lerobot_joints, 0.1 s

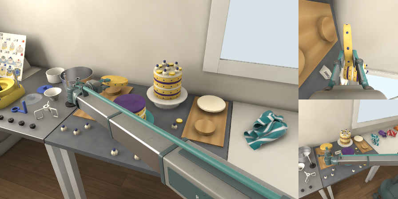R joints 30 81 245 245 -79 -68 5, 826 -687 914, -17 -96 -23, -4 -23 97, 21. Torso joints 628. Base. Camera 240 240 1523, 29 -78 -56, -94 -34 -1
{"j1.pos": 30.0, "j2.pos": 80.9, "j3.pos": 245.5, "j4.pos": 245.5, "j5.pos": -79.0, "j6.pos": -68.4, "j7.pos": 4.7, "grip.pos": 22, "t1.pos": 628.0, "forward.pos": 0.0, "left.pos": 0.0, "turn_left.pos": 0.0}

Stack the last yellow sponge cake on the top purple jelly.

{"j1.pos": 28.8, "j2.pos": 82.3, "j3.pos": 214.4, "j4.pos": 214.4, "j5.pos": -78.4, "j6.pos": -69.9, "j7.pos": 3.5, "grip.pos": 20, "t1.pos": 628.0, "forward.pos": -0.1, "left.pos": 0.0, "turn_left.pos": 0.0}
